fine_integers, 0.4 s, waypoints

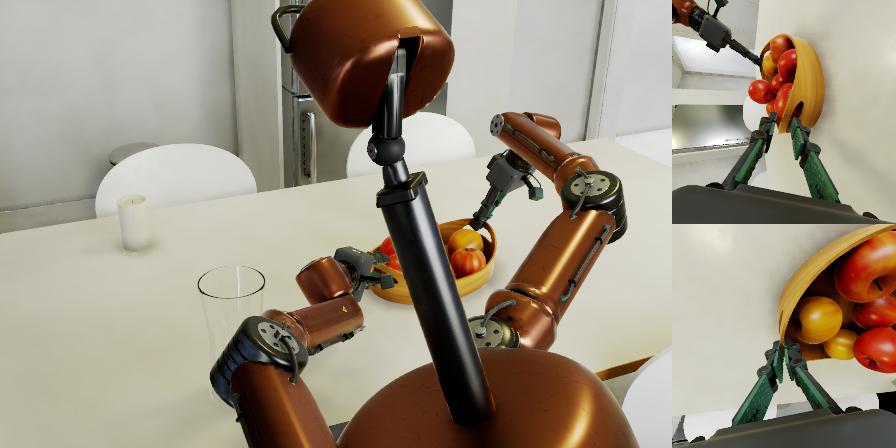R 338 -945 819, 43 -13 -89, 35 93 4, 4. L 471 -627 829, -6 -94 -34, 19 33 -93, 26. Camera 4 773 1618, 34 -84 -43, -93 -37 0
33844,-94475,81907,4930,26315,-678,450,47119,-62662,82901,2931,25152,-17657,2623

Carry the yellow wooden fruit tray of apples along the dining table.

34016,-94268,81976,4905,26297,-579,42,47270,-65406,82002,3040,25184,-17657,2623
